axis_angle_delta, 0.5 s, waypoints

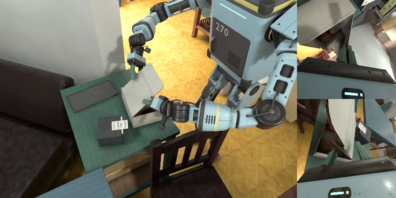R 547 -107 148, 35 73 -59, 69 23 69, 57. L 571 68 145, 34 -85 -40, 66 -8 74, 5. Base. Camera 837 669 856, -29 -63 -72, -91 42 0

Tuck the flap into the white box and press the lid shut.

right position: 0.0 -2.8 7.2; rotation: -0.08 0.81 -0.58 9.8; gripper: 8.0
left position: 0.0 0.0 -0.1; rotation: -1.00 0.04 -0.06 0.2; gripper: 0.5
base: 0.0 0.0 0.0
